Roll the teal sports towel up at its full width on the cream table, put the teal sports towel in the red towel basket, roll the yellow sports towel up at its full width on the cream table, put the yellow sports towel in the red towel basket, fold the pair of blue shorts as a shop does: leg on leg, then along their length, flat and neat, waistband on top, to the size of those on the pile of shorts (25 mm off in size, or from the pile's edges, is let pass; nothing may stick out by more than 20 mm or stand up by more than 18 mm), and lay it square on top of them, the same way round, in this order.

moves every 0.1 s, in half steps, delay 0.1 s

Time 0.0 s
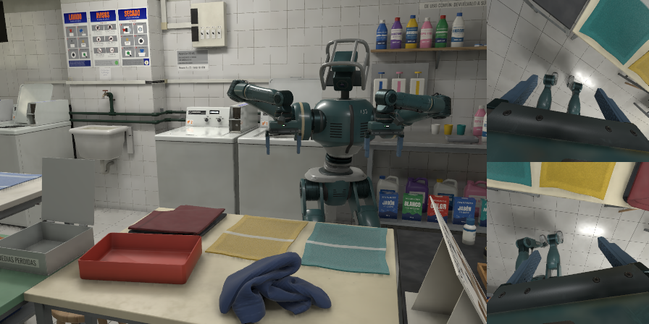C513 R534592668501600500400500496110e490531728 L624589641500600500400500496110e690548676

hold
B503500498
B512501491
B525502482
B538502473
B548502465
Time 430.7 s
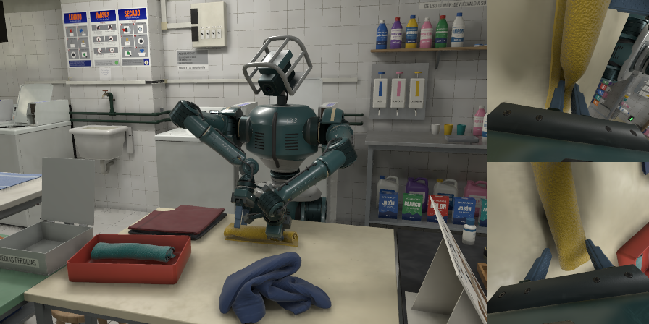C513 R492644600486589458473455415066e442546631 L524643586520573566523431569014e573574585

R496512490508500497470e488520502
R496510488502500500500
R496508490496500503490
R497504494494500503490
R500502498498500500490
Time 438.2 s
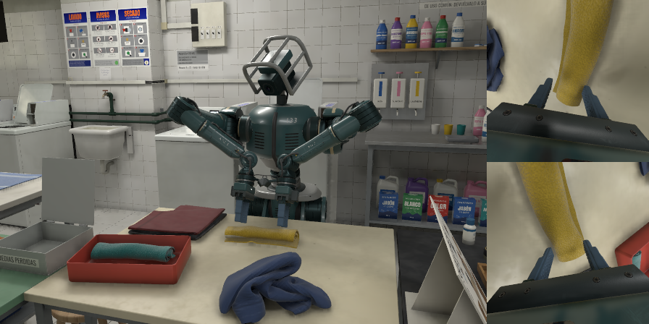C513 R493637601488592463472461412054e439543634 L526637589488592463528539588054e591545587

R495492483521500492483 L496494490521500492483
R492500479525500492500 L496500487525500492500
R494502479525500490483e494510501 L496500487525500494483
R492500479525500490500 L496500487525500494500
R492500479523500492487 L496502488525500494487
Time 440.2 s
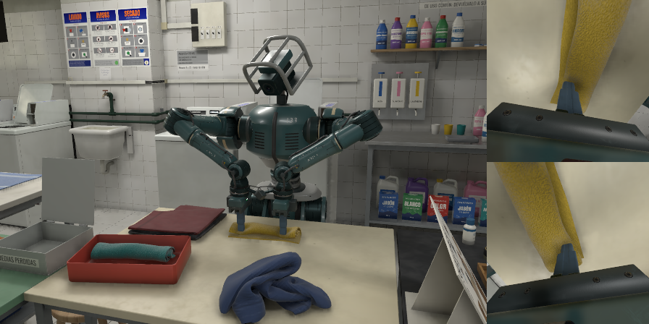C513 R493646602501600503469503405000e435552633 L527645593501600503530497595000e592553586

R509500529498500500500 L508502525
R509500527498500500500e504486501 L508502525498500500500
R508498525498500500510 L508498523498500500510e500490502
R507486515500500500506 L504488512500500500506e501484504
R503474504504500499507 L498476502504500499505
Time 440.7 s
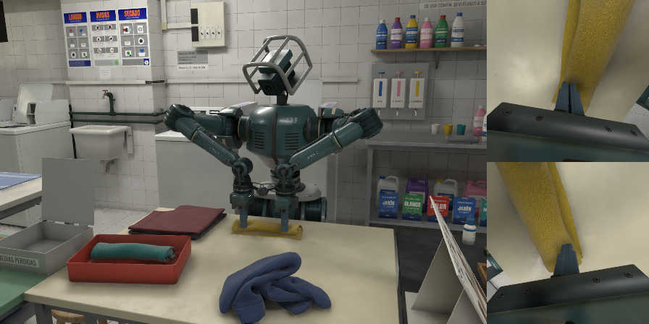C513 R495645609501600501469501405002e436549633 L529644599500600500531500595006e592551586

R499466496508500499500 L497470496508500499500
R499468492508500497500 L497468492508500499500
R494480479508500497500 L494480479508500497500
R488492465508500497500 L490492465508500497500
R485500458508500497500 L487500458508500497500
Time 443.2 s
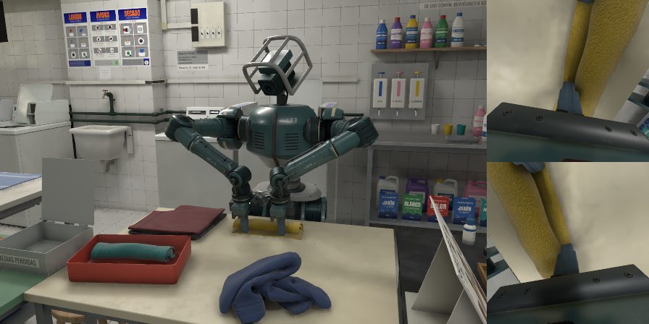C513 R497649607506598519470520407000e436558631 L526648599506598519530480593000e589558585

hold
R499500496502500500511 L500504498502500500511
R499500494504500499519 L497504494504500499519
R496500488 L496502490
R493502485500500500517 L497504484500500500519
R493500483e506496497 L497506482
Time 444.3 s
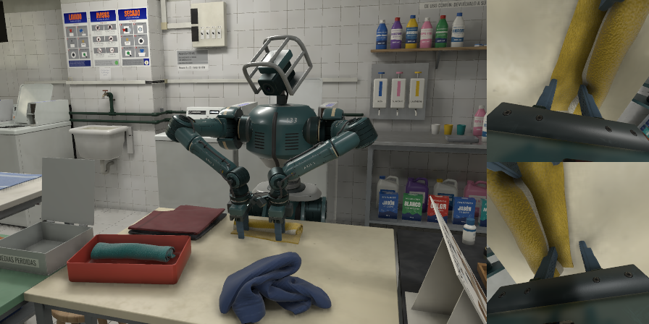C513 R495649601506598518470519407047e437559630 L524647593506598518530481594047e588558585

R494500479494500503500 L493506473494500501500
R494500479496500501514 L494508475494500501515
R492500477496500501500 L494506477496500501500
R492500479494500501500 L494506477496500501500
R496500487
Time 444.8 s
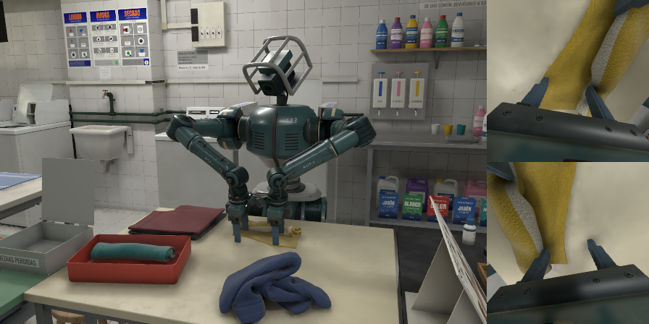C513 R493649596505599513470514406072e438559630 L522647587504599513530487594071e587558585

L499506492
hold
hold
R498490500502498500488
R497480505504498499469
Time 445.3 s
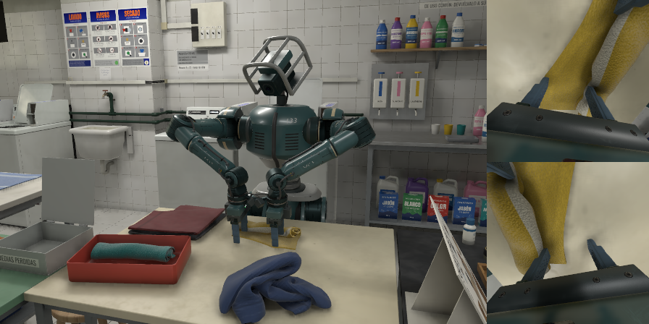C513 R493648595504599512470512405072e438558630 L522647585504599512530487594071e586558585

R499484508508500499500
R502496514510500498461e502494500
R504502513510500498500e504500497
R504502513510500496464
R505504515510500496500
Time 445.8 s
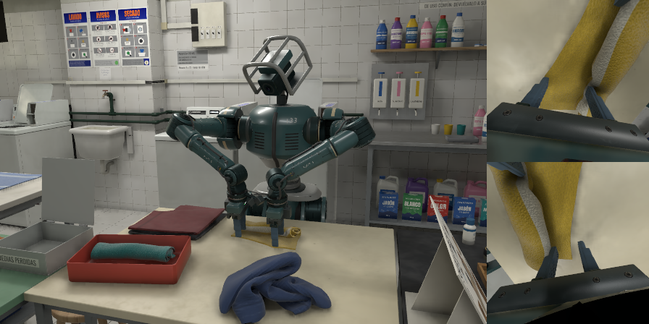C513 R493646597505598518471518406034e438557630 L522647585504599512530487594072e586558585

R505506515508500497500
R504514512506500499500
R503520508502500500511
R500516498
R496504490496500501524
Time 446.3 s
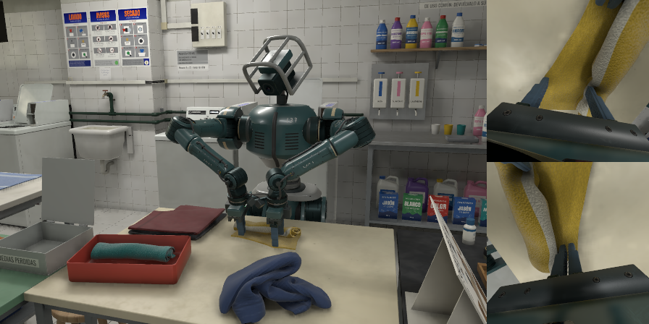C513 R494648600507597523471524407005e437560630 L522647585504599512530488594071e586558585

R495502485492500503500
R495504485490500504518
R496504487488500504500
R494504487488500504513
R493504485490500504500
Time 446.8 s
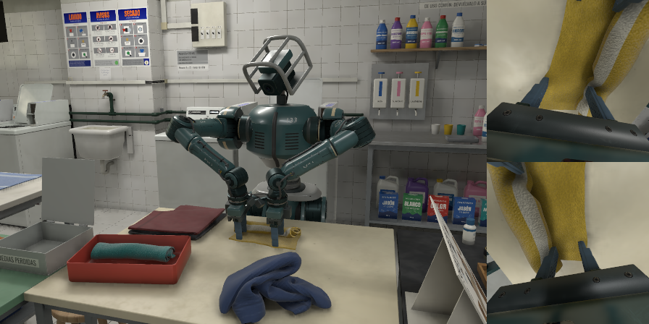C513 R493648598505598517471517406040e437559630 L522647585504599512530488594072e586558585

R494504487492500503511
R494504487494500503500
R496502488494500501500e508492497
R496502490e504492499
Re500500500
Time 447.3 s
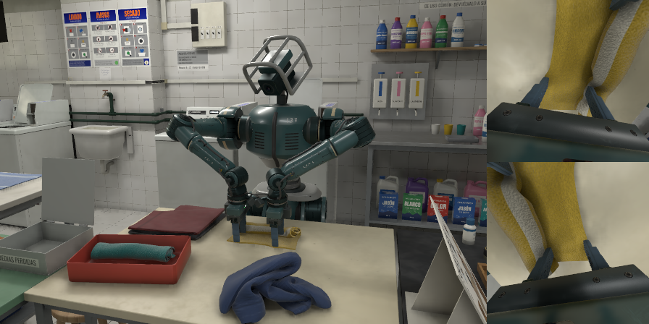C513 R492649594503599510470510405059e438558630 L522648585504599512530488594071e586558585

hold
hold
R499486494500502500500 L501492496498500500500
R499470492 L503478493494500501494
R502460502492502503500 L512468498487500504500
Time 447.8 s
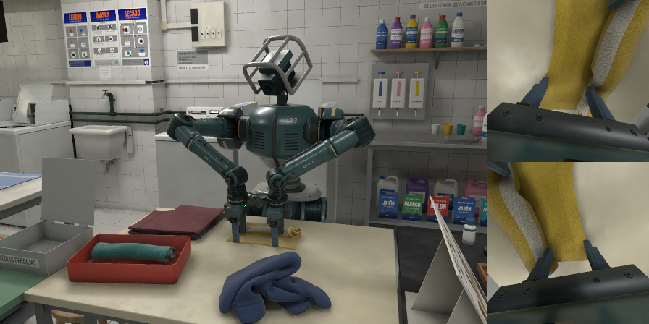C513 R492648594503600509470510405059e438557630 L522647585504599512530488595072e586557585

R509460517483502507500 L522464509481500507491
R512462524479500508500e499444516 L526462512477500508500e535448513
R512466526477500508500 L525466514477500508500
R511478531479500508500 L520478523479500506500
R512490537481500507497 L516490534481500505500
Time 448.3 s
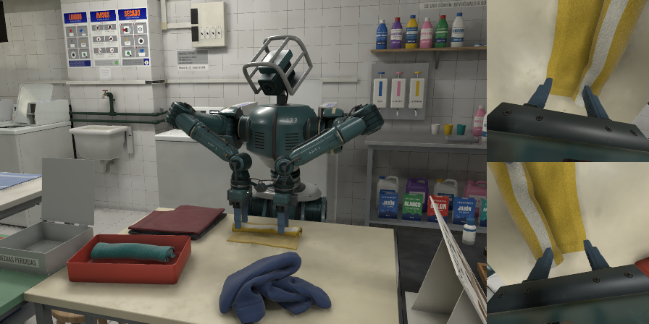C513 R494637598497600493469493405059e437544634 L527638587497600493530508595059e595545588

R514496538481500507497 L512496538481500505500
R514498538481500505500 L510496539481500507500
R512498538481500505500 L513496540481500505500
R512496538481500507500 L513496540481498505497e484486503
R512496538481500507500 L513498540481498505500e478490502
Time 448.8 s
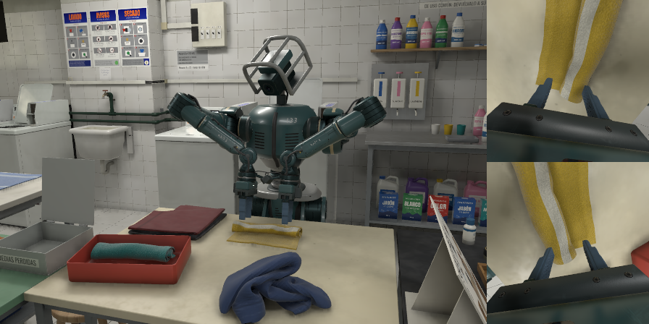C513 R497636607493597477470476408056e440539635 L531636596492597477530524592059e595542589

R512498537483500507500 L510498537483500505500
R508500523 L506498523490500504500
R503500508496500503500
R500500500 L500500500500500500500
hold
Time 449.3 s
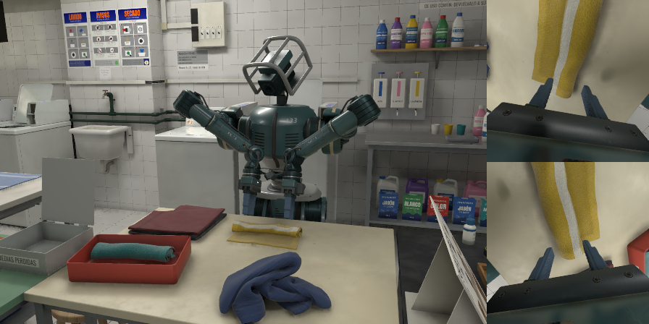C513 R499636614489593466471464411056e445537633 L533636604489593466528536589056e591541589

R500500498502500500489 L500502498502500500490
R496502487512500496500e489496506 L498504486512500496500
R492504475523500492484e478500512 L496504474523500492480
R490504467529500489500 L492502467529500489500
R491506469531500489487 L492502467529500491487
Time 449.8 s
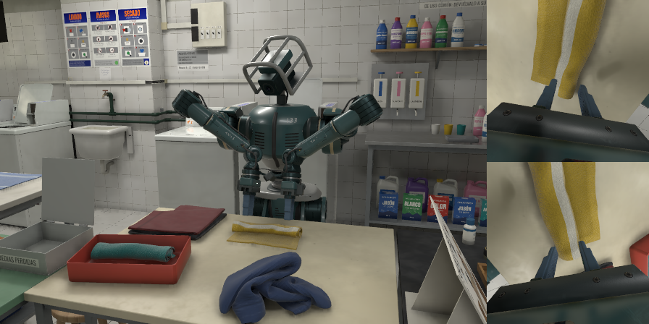C513 R498636612491596473471472409037e443537634 L532636601492596473529528591037e593540589

R491504469529500489500 L492502467529500491500
R491506469529500489488 L492506467529500491487
R489518467529500489500 L490518467531502491500
R489532467531500489492 L490532467531502491491
R489538467533500489500e505558479 L492540467531500489500
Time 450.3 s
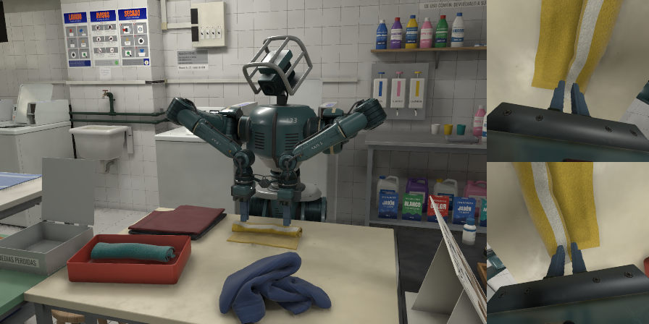C513 R496638603500600500469500405014e437545634 L530638592500600500530500595014e595545588

R489538469531498489500 L491538469531500491500
R493540483521498492500 L495540483523500494500
R497538496512500496520 L499538496512500496521e483526495
R500524498498500500500 L500522498496500501500
R497506492487500504527 L497504492487500504528
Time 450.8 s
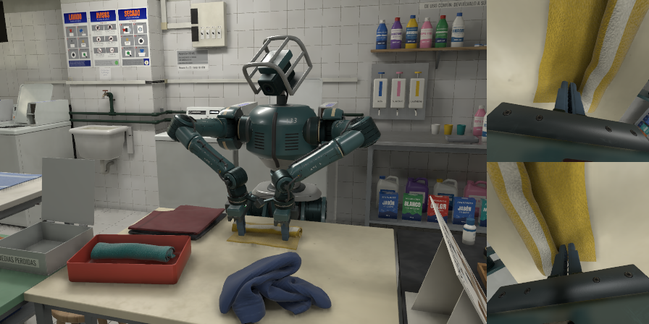C513 R494648598507597523470524408008e439559629 L528648586507597522530477593007e590558585

R496500488485500507500 L498504490485500505500
R496502490488500504519 L498504490488500504520
R497502492490500504500 L499504492490500504500
R495502493490500504512 L499504492490500502513
R497502492492500503500 L499504492492500501500
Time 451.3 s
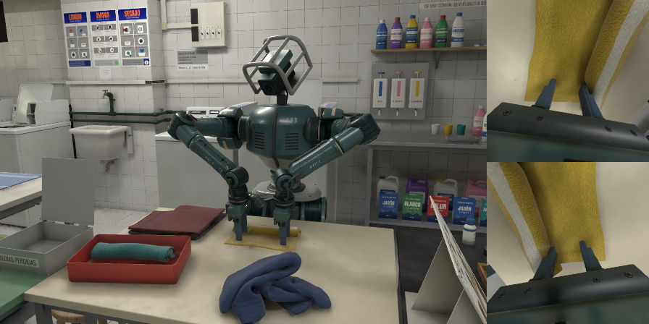C513 R494649596504599513470514406044e439557630 L528648585504599512530487594044e590555585

R497502492494500501513 L499504492496500501513
R497502492496500501500 L501504492496500501500
R497502492496500501513 L501504492496500501513
R497502492 L499504492496500501500
R497502494498500502513 L499504492496500501514
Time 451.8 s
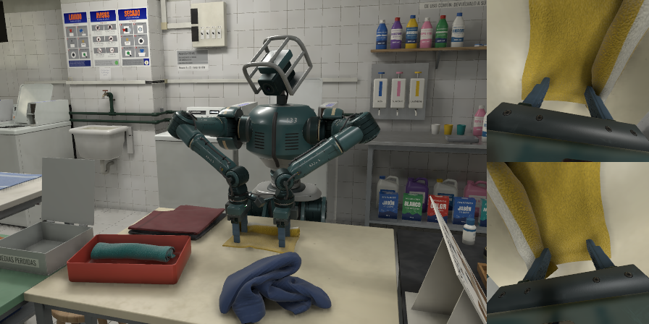C513 R493649594503600507470508405075e439556630 L527648583502600507531492595075e590554585

R497502494498500502500 L499504492
R497502494 L501504494498500500500
R497502496498500500500 L501504496
hold
hold
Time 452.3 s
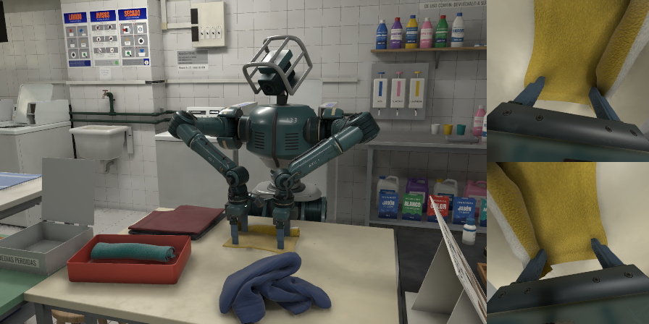C513 R493649593502600506469507405086e439556630 L526648582502600506531494595086e590554585

hold
hold
R497486494502500500497 L501488496502500500497
R497468492504498499490e501482504 L501472494504498499490
R502460502496498501490 L503462504496498501490
R509460517487500504486 L507460517485500505487e516454512
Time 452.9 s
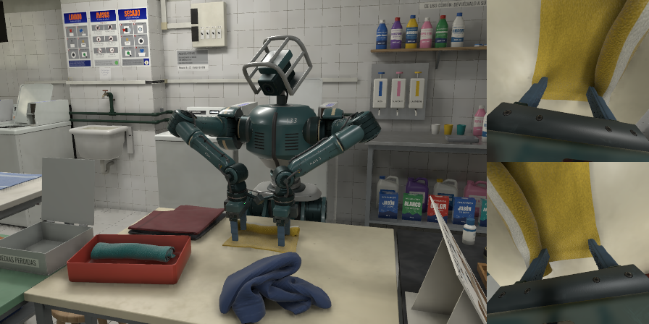C513 R492645592502600507470508405073e439554630 L527645581502600507530492595074e590554585

R511460527481500507500 L509460527479502508500
R509464529479500508494 L509464529479500508494
R511478533479500508500 L510478533481500505500e518476509
R512490537481500507500 L510490539481500505497e517496503
R515498540481500507500 L511496541481500505500
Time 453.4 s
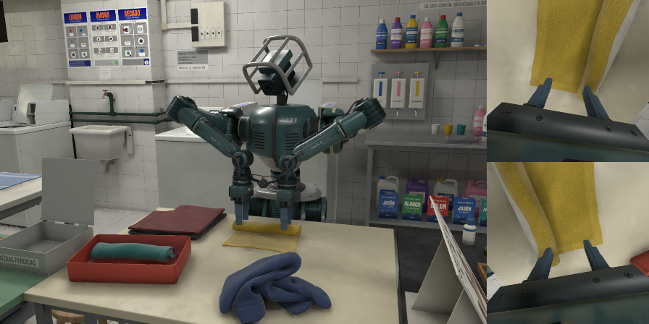C513 R495636600496599488470487405059e439540635 L529636589496599488530513594056e596544589

R515500540481500505495 L513498540481500507497
R515500540481500505500 L513500540481500505500
R515498540481500507497 L513500540481500505497
R513498540481500509500 L513498540481500505500
R512498538483502507500e535488490 L512498538483500505500
